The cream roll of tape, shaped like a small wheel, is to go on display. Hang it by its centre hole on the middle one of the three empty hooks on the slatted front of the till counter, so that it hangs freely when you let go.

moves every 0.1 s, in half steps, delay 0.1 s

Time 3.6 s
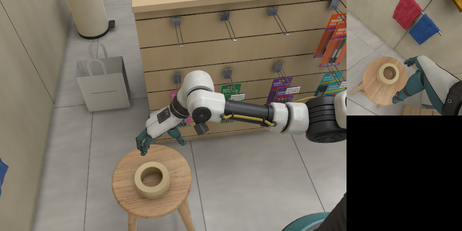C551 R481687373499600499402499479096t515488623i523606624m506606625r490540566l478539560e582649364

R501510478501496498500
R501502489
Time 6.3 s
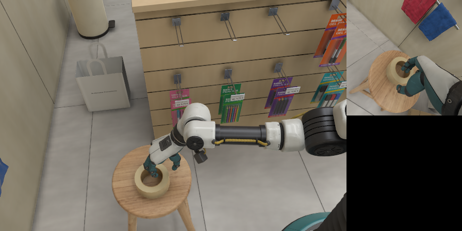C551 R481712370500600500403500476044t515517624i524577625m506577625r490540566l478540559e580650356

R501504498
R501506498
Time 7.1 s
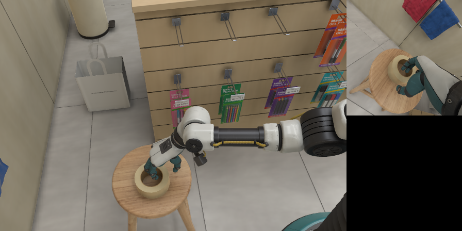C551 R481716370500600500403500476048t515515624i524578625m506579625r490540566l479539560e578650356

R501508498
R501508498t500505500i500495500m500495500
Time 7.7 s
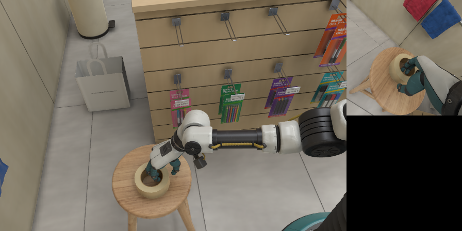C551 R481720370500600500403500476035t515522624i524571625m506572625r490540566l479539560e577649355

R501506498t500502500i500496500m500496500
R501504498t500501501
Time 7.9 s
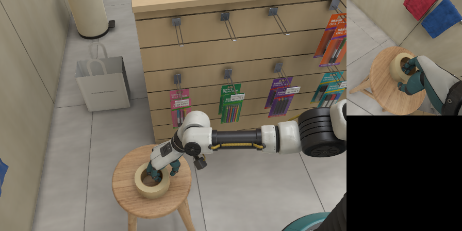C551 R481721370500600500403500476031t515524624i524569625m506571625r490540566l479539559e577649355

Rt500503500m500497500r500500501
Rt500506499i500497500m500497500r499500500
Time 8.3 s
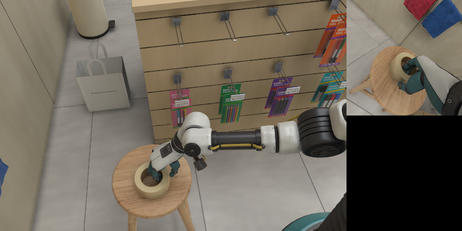C551 R481722370500600500403500476022t515529624i524566625m506566625r490540566l479539559e576649355

Rt503529488i498484494m500487494r500500497l501500497
Rr500500497
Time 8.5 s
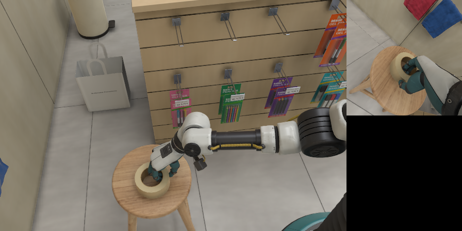C551 R481722370500600500403500476017t515532623i523564625m506563624r490540564l479539557e576649355

Rt504529488i498482494m499486495r500500497l501501498
Rr500500497l500500498
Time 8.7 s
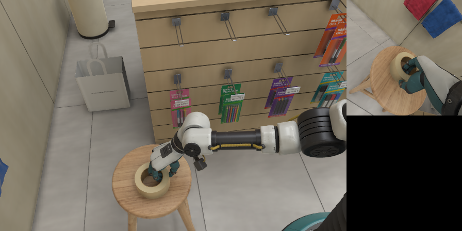C551 R481722370500600500403500476016t515532623i524564625m507563624r490540562l479540556e576649355

Rr500500497l500500498
Rl500500498
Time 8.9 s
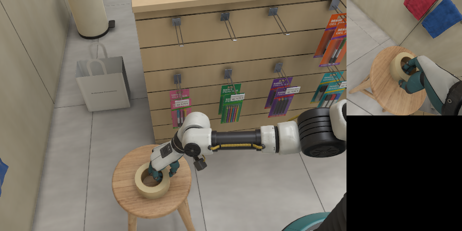C551 R481722370500600500403500476016t515532623i524563625m506563624r490540560l479540555e576649355

R501494498t504530487r500501498l500501498
R503478499
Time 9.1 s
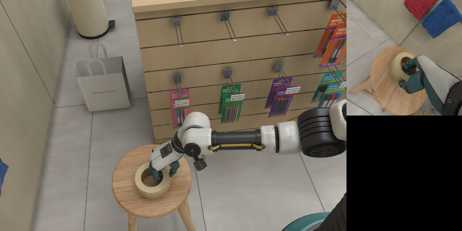C551 R481722370500600500403500476016t515532623i524563625m506562624r490540559l479540553e576649355

R506460501502502501500
R516438509509506505500r500501498l500501499
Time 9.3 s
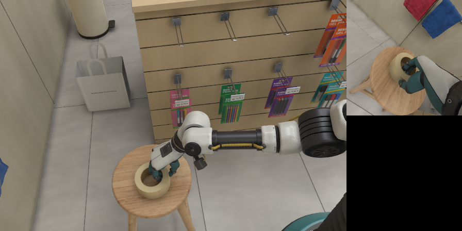C551 R481719370500600500403500476016t515532623i524564625m506563625r490541558l479541552e577649355

R527424513516512512500
R537422519522516517500
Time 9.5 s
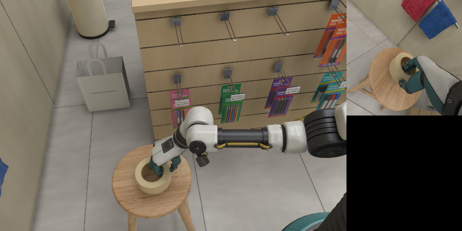C551 R483713372498600504402499479016t515532623i524564625m506563625r490541557l478541552e581651356

R546430524526518519500t504529487r499502499l500500499
R549440528528518520500
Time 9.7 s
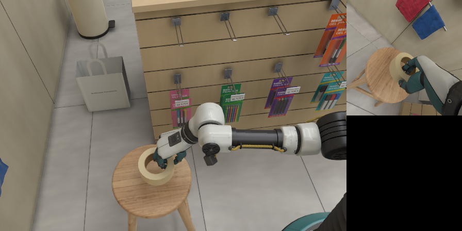C551 R487706374492599513401494485016t515532623i524564625m506563625r490541556l478542551e589653355

R550448529528518520500
R550456529528518520500
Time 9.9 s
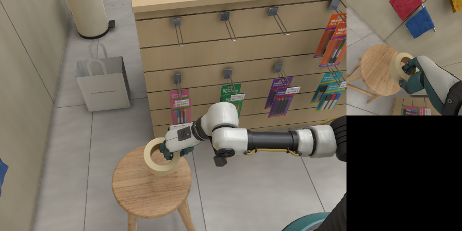C551 R491700378486596523401488490016t515532623i524564625m506563625r490543556l478542551e598655355

R550462529528518520500
R549466528528518520500
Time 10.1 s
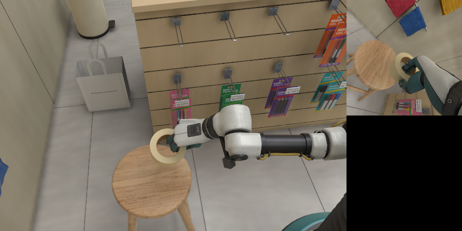C551 R497696381481592533402482495016t515532623i524564625m506563625r490543556l478541551e606656354

R546468529528520520500
R546468529527520522500
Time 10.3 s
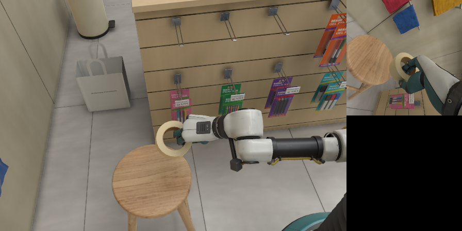C551 R501692385477587543403475500016t515532623i524564625m506563625r490543556l478541551e612656353

R546470529527518522500
R546472529529518521500
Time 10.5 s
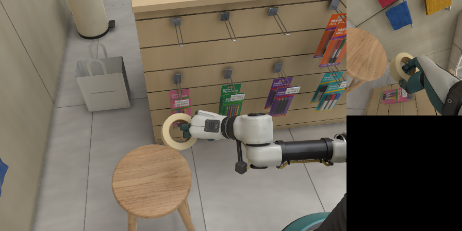C551 R506689388474581552405468504016t515532623i524564625m506563625r490543556l478541551e618656353

R546474529528520520500
R545472530527520522500
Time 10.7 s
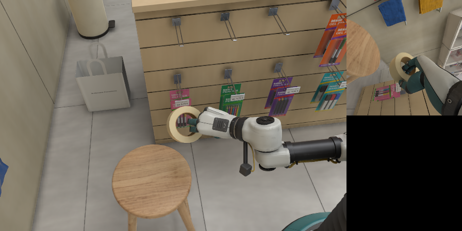C551 R510687391473574562408461506016t515532623i524564625m506563625r490543556l478541551e624655354

R543472529527518522500
R542472531528518523500
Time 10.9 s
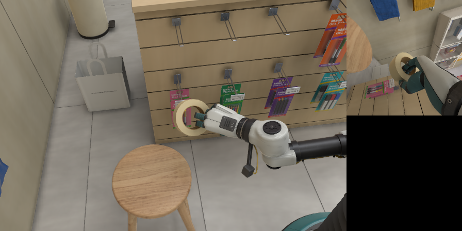C551 R515684395472566570412453509016t515532623i524564625m506563625r490543556l478541551e628653357

R542474531528518523500
R543472534527518525500
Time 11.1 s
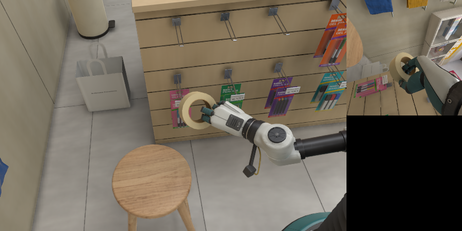C551 R519681398472557578416446509016t515532623i524564625m506563625r490543556l478541551e631652360

R543472534526518524500
R544470536526520524500
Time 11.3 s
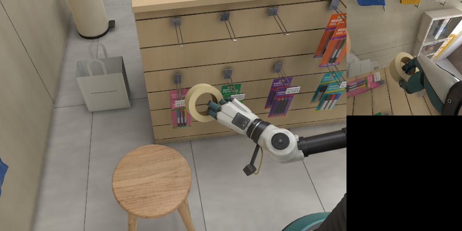C551 R523679402473547584422438509016t515532623i524564625m506563625r490543556l478541551e633651362

R545470537527520522500t505529488m499486493
R546468540527518522500
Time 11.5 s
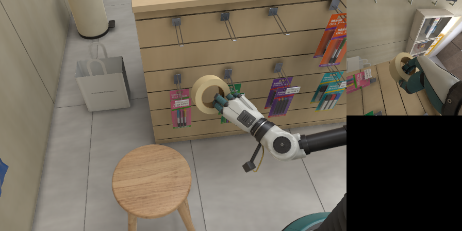C551 R528676406475537590428431508016t515532623i524564625m506563625r490543556l478541551e634650364

R547466543527518522500
R546466545527518522500
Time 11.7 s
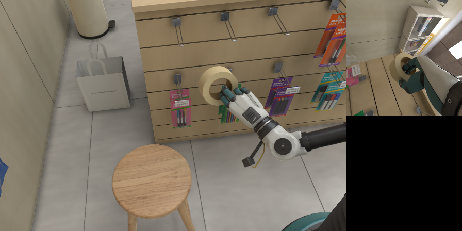C551 R533672411478527594434425506016t515532623i524563625m506563624r490543556l478541551e634649366

R546464549527518522500
R543464554525516521500
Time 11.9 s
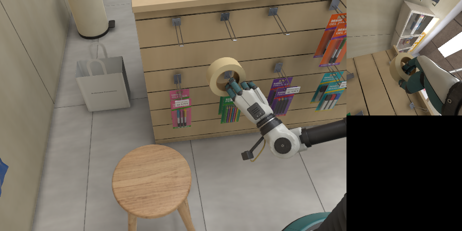C551 R538669416483516597440420502016t515532623i524563625m506563624r490543556l478541551e634647369

R540466555521516519500
R527476545515512513500
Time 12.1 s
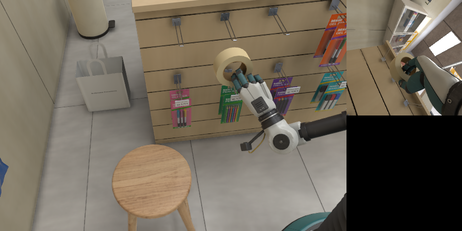C551 R542665422487507599446416499016t515532623i524563625m506562624r490543556l478541551e634646373

R517484535509506508500
R508490518505502503500
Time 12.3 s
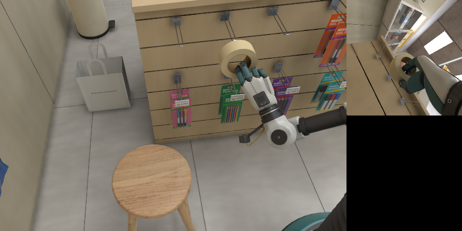C551 R545663426490502600449414496016t515532623i524563625m506562624r490543556l478541551e632645376

R503494506502502501500
hold
